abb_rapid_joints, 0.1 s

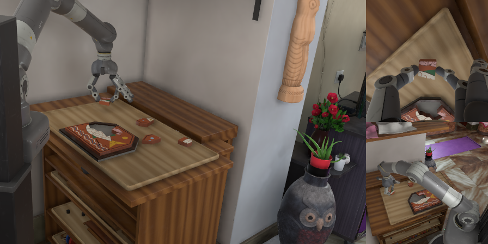R joints -3 53 -26 73 2 68 44, 714 -160 70, -1 -5 -100, 5 -100 5, 41, tips 0 -33 176, 30 114 166, 0 32 178, -30 115 165. Torso joints 710. Base. Camera -999 -486 706, 92 -2 -38, 3 -99 10
MoveAbsJ [-2.7,53.1,-25.9,73.3,2.2,68.1,43.5], vmax, fine, tool0;
g_MoveTo 41.2;
Set_thumb [0.0,-32.9,175.7];
Set_index [30.3,114.0,165.9];
Set_middle [0.0,31.6,177.9];
Set_ring [-30.3,114.6,165.5];
Set_torso [709.9];
Set_base [0.0,0.0,0.0];

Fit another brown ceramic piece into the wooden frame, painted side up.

MoveAbsJ [-5.5,48.0,-29.6,84.1,3.3,64.0,50.3], vmax, fine, tool0;
g_MoveTo 26.6;
Set_thumb [0.0,-30.0,175.1];
Set_index [30.3,117.8,162.8];
Set_middle [0.0,27.8,176.9];
Set_ring [-30.3,117.8,162.4];
Set_base [0.1,0.0,0.0];
